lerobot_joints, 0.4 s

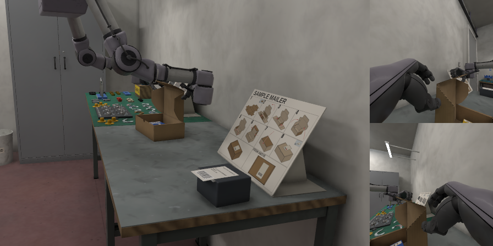R joints 17 15 66 105 -78 -58, 493 -130 222, -11 87 -48, 66 43 62, 46, tips 15 17 125, 23 77 125, 5 78 125, -11 40 66, -27 38 59. L joints 11 19 71 110 -73 -58, 481 159 222, -4 -88 -48, -70 37 -62, 45, tips 15 -17 124, 23 -77 125, 5 -77 125, -11 -40 66, -27 -37 59. Torso joints 678. Base. Camera -159 -1442 420, 43 87 -23, 90 -44 3
{"right_j1.pos": 16.5, "right_j2.pos": 14.8, "right_j3.pos": 66.0, "right_j4.pos": 104.9, "right_j5.pos": -78.2, "right_j6.pos": -58.3, "right_grip.pos": 48, "right_thumb_x.pos": 15.0, "right_thumb_y.pos": 16.7, "right_thumb_z.pos": 124.5, "right_index_x.pos": 23.2, "right_index_y.pos": 77.1, "right_index_z.pos": 125.1, "right_middle_x.pos": 5.0, "right_middle_y.pos": 77.6, "right_middle_z.pos": 125.3, "right_ring_x.pos": -11.3, "right_ring_y.pos": 40.3, "right_ring_z.pos": 65.7, "right_little_x.pos": -27.1, "right_little_y.pos": 37.7, "right_little_z.pos": 59.5, "left_j1.pos": 11.1, "left_j2.pos": 18.8, "left_j3.pos": 71.4, "left_j4.pos": 109.9, "left_j5.pos": -73.3, "left_j6.pos": -57.8, "left_grip.pos": 47, "left_thumb_x.pos": 14.7, "left_thumb_y.pos": -17.1, "left_thumb_z.pos": 124.4, "left_index_x.pos": 23.2, "left_index_y.pos": -77.0, "left_index_z.pos": 125.3, "left_middle_x.pos": 5.0, "left_middle_y.pos": -77.0, "left_middle_z.pos": 125.0, "left_ring_x.pos": -11.3, "left_ring_y.pos": -40.2, "left_ring_z.pos": 66.0, "left_little_x.pos": -27.0, "left_little_y.pos": -37.3, "left_little_z.pos": 59.1, "t1.pos": 677.9, "forward.pos": 0.0, "left.pos": 0.0, "turn_left.pos": 0.0}

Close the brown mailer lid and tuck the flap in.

{"right_j1.pos": 12.9, "right_j2.pos": 11.2, "right_j3.pos": 70.7, "right_j4.pos": 102.9, "right_j5.pos": -73.7, "right_j6.pos": -55.8, "right_grip.pos": 48, "right_thumb_x.pos": 15.1, "right_thumb_y.pos": 16.8, "right_thumb_z.pos": 124.5, "right_index_x.pos": 23.3, "right_index_y.pos": 77.0, "right_index_z.pos": 125.1, "right_middle_x.pos": 5.0, "right_middle_y.pos": 76.9, "right_middle_z.pos": 125.3, "right_ring_x.pos": -11.5, "right_ring_y.pos": 40.6, "right_ring_z.pos": 64.9, "right_little_x.pos": -27.1, "right_little_y.pos": 37.7, "right_little_z.pos": 59.6, "left_j1.pos": 8.0, "left_j2.pos": 14.9, "left_j3.pos": 76.1, "left_j4.pos": 106.7, "left_j5.pos": -68.7, "left_j6.pos": -54.9, "left_grip.pos": 47, "left_thumb_x.pos": 14.7, "left_thumb_y.pos": -17.5, "left_thumb_z.pos": 124.1, "left_index_x.pos": 23.5, "left_index_y.pos": -77.2, "left_index_z.pos": 125.3, "left_middle_x.pos": 5.0, "left_middle_y.pos": -77.0, "left_middle_z.pos": 125.0, "left_ring_x.pos": -11.4, "left_ring_y.pos": -40.3, "left_ring_z.pos": 65.5, "left_little_x.pos": -27.3, "left_little_y.pos": -37.3, "left_little_z.pos": 59.2, "t1.pos": 677.9, "forward.pos": 0.0, "left.pos": -0.2, "turn_left.pos": 0.0}
